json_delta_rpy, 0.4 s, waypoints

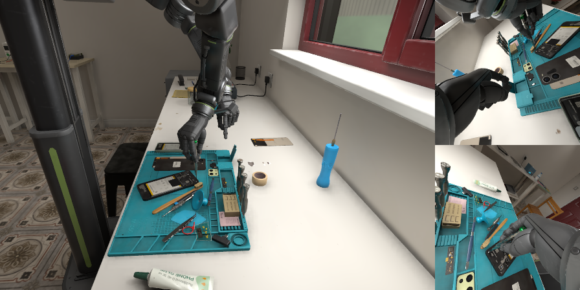R 294 -281 840, 1 -7 -100, -78 -63 3, 1, tips 11 33 104, 21 47 106, 5 45 105, -8 34 52, -18 34 47. L 421 -119 842, -6 0 -100, -13 99 1, 0, tips 28 -65 79, 24 -89 104, 5 -33 54, -8 -32 49, -18 -31 46. Base. Camera 189 -866 1180, 25 86 -45, 96 -26 2

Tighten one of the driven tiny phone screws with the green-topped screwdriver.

{"right": {"position": {"x": -0.7, "y": 0.8, "z": -4.1}, "grip": 0.00, "thumb": {"thumb_x": 0.9, "thumb_y": 3.6, "thumb_z": -1.0}, "index": {"index_x": -1.0, "index_y": -3.6, "index_z": -1.0}, "middle": {"middle_x": 0.1, "middle_y": -0.5, "middle_z": -0.2}, "ring": {"ring_x": -0.1, "ring_y": 0.0, "ring_z": -0.1}, "little": {"little_x": 0.2, "little_y": 0.0, "little_z": -0.1}}, "left": {"position": {"x": -0.1, "y": 0.0, "z": 0.1}, "rotation": {"roll": -0.1, "pitch": 0.0, "yaw": 0.0}, "thumb": {"thumb_x": 0.1, "thumb_y": -0.1, "thumb_z": -0.2}, "index": {"index_x": 0.4, "index_y": -3.2, "index_z": -1.9}, "middle": {"middle_x": 0.0, "middle_y": 0.0, "middle_z": -0.1}, "ring": {"ring_x": 0.0, "ring_y": 0.0, "ring_z": -0.1}, "little": {"little_x": 0.2, "little_y": 0.0, "little_z": -0.1}}}
